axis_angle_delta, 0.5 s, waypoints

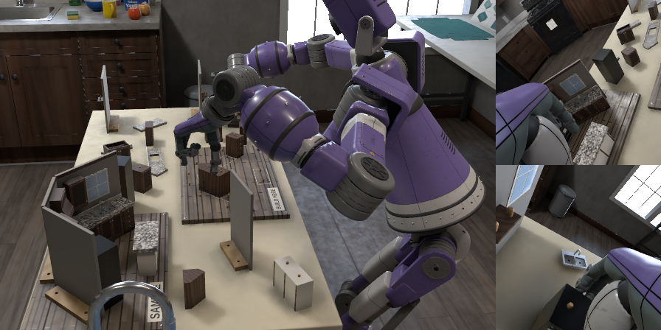R 622 -442 61, 0 0 -100, 29 -96 0, 45, tips 15 16 124, 23 76 125, 6 76 125, -10 40 63. L 348 425 287, 0 0 -100, -98 18 0, 40, tips 15 -9 124, 15 -84 126, 6 -44 74, -10 -40 66. Base. Camera -148 1413 831, 33 -83 -44, -93 -37 1

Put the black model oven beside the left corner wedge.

right position: 0.0 0.0 0.8; gripper: 3.0; thumb: 0.2 2.2 -0.4; index: -0.1 -1.1 -0.2; middle: -0.1 -1.2 -0.3; ring: 0.0 0.1 -0.5
left position: 0.0 0.0 0.0; gripper: 4.0; thumb: 0.0 0.0 0.0; middle: 0.0 0.0 0.0; ring: 0.0 0.0 0.0
base: 0.0 0.0 0.0
